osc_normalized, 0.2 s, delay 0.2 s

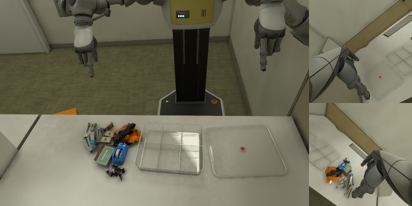R 577 -376 1091, 4 -4 -100, 99 10 3, 60, tips 10 -2 134, 16 101 136, 6 47 80, -11 43 72. L 626 198 1146, 0 0 -100, -100 0 0, 73, tips 9 10 133, 16 -112 134, 6 -47 80, -10 -44 72. Camera 1240 -21 1546, -70 -15 -69, -11 99 -11

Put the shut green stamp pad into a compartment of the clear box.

[0.135, 0.003, -0.156, -0.082, -0.073, 0.177, 0.24, 0.006, 0.038, -0.001, 0.001, -0.004, -0.001, 0.000, 0.000, 0.000, 0.000, 0.000, 0.000, -0.002, 0.000, 0.001, 0.000, 0.000, 0.000, -0.41, 0.000, 0.000, 0.000, 0.000, 0.000, 0.000, 0.000, 0.000, 0.000, 0.000, 0.000, 0.000]
